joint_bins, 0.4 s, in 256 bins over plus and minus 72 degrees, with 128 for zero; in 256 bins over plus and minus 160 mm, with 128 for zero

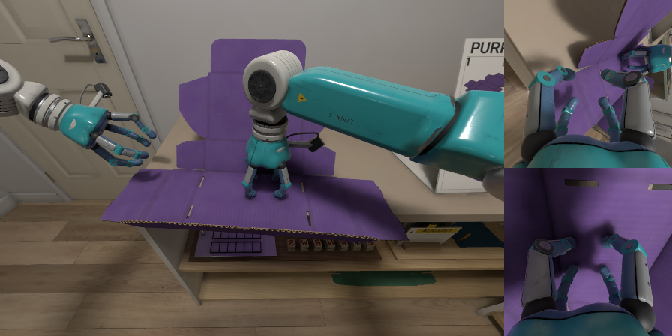R joints 47 8 -50 75 -139 96 105, 437 -29 16, 0 1 -100, -68 73 1, 54, tips 0 -33 123, 33 0 123, 0 35 124, -33 0 124. L joints 28 51 -35 87 -80 57 -49, 485 238 78, 19 -73 -65, 40 -55 73, 53, tips 0 33 123, 33 0 123, 0 -33 124, -33 0 123. Torso joints 504. Base. Head 0 41. Camera 160 0 306, 75 0 -66, 0 -100 0

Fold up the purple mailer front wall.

128 128 128 128 128 128 128 106 128 128 128 128 128 128 128 127 128 128 128 128 137 112 124 104 125 127 97 107 128 128 128 128 128 128 128 128 128 128 128 128 128 128 128 128 128 128
